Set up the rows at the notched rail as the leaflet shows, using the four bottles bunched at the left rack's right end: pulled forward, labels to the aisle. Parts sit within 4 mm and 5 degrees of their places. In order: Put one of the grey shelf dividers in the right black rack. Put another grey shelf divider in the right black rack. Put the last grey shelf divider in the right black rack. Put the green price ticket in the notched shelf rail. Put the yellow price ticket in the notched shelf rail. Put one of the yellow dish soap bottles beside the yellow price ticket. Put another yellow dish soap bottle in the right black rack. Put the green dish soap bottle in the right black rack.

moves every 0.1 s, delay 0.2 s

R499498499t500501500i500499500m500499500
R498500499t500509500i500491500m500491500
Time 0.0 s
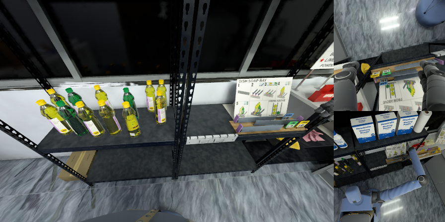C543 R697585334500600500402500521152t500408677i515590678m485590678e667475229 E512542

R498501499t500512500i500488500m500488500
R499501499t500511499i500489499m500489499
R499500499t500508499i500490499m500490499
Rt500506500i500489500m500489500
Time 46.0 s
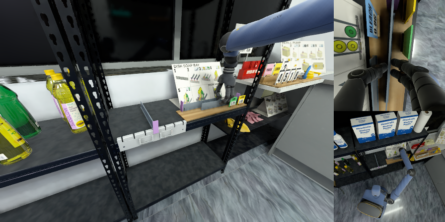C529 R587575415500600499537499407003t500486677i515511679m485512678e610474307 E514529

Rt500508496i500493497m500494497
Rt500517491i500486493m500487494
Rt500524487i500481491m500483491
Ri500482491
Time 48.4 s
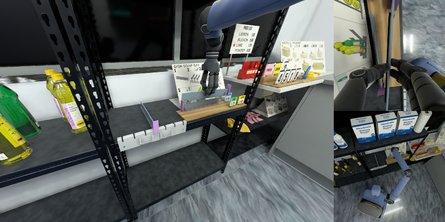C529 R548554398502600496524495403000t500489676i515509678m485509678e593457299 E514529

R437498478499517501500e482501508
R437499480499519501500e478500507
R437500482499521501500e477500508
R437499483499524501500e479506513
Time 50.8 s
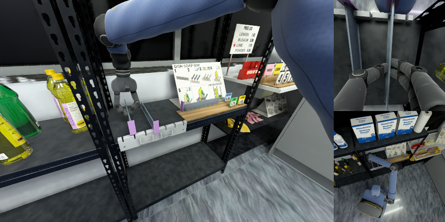C529 R446570371495600497408494461000t500489676i515509678m485509678e547468318 E514529

R501512503
R500511501
R499511499
R500510499
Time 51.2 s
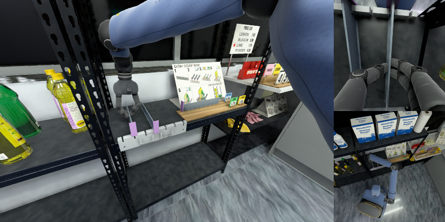C529 R446574372494600497408493461000t500489676i515509678m485509678e548471320 E514529

R500506499m500482491
R500502500
hold
hold
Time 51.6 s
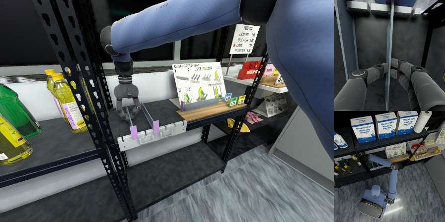C529 R447577372494600497408493461000t500489676i515509678m485509678e549473322 E514529

Rt500512495i500490496m500491496
Rt500499500i500499500m500499500
Rt500498500i500501500m500501500
Rt500497500i500503500m500502500
Rt500497500i500504500m500504500
Rt500494500i500508500m500507500
Ri500506500
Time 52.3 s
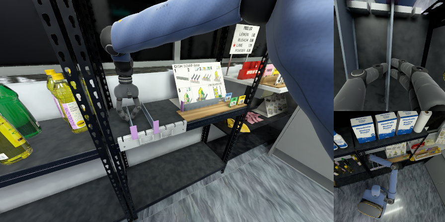C529 R447578372494600497408493461003t500485676i515511678m485511678e549473322 E514529

Rt500497500
hold
hold
R500493499
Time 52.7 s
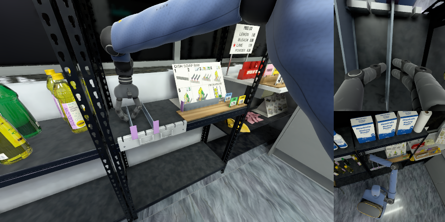C529 R447578372494600497408493461015t500480676i515518678m485518678e549473322 E514529

R500483499
R500470499e496485487
R501459499e493479482
R507458502500503499500e497481483
R516467506499507499500e505487489
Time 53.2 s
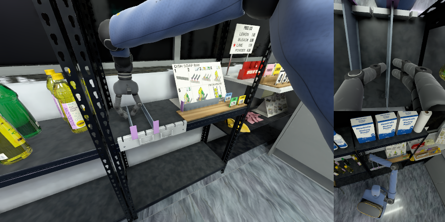C529 R447569372494600497408493461015t500480676i515518678m485518678e548466316 E514529

R530480511499513499500e517494495
R544491516499519499500e526492492
R555497519500524499500e534493492
R561497521500526498500e538499497
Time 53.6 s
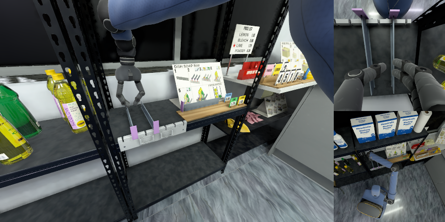C529 R454558375494600497405494470015t500480676i515518678m485518678e551463313 E514529

R563498522500527498500e535498495
R563499523499528498500e531496492
R563498522500528498500e531500494
R563499523500528498500e530504498
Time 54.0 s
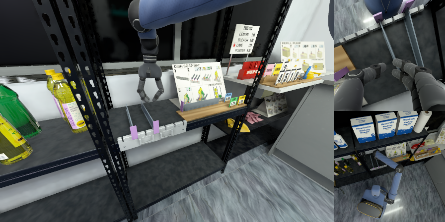C529 R479557384495600498400495507015t500480676i515518678m485518678e566461310 E514529

R563500523500527498500e523499493
R562498523500527498500e519498493
R561498522500527498500e520503498
R563499523500528498500e521509503
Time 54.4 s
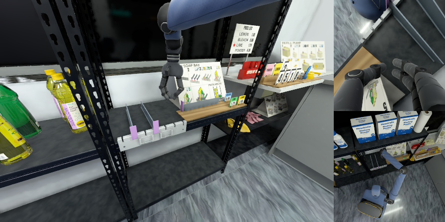C529 R506557393496600499412497547015t500480676i515518678m485518678e579460307 E514529

R561500523500527497500e513504499
R558499521500525497500e506500498
R547502517500521498500e507504502
R535511513500516498500
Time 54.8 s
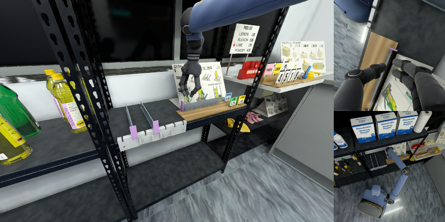C529 R532557403498600499437499578015t500480676i515518678m485518678e588461305 E514529

R522519508501510498500
R510520504501505499500
R502515500
R499507500
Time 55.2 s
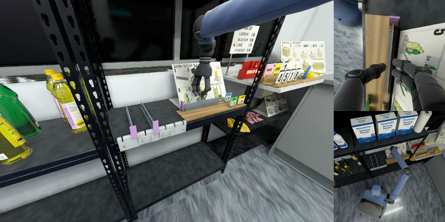C529 R549562409500600499459500591015t500480676i515518678m485518678e594466307 E514529

hold
hold
hold
R497505499499500499500
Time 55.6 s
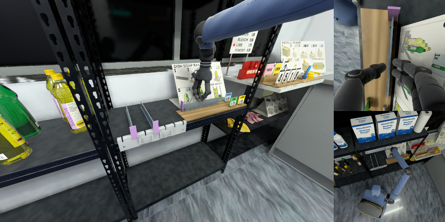C529 R550566410500600500459500591015t500480676i515518678m485518678e595467308 E514529

R496512499499499499500
R496516499499499499500
R498515499e502508507
R499514499e503507506
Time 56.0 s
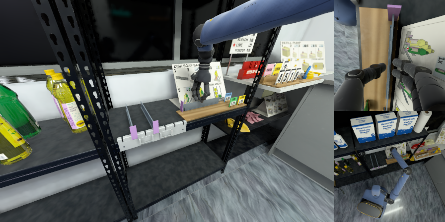C529 R549569410501600499459502591015t500480676i515518678m485518678e595468309 E514529

R499512499e504507505
R499507499
hold
hold
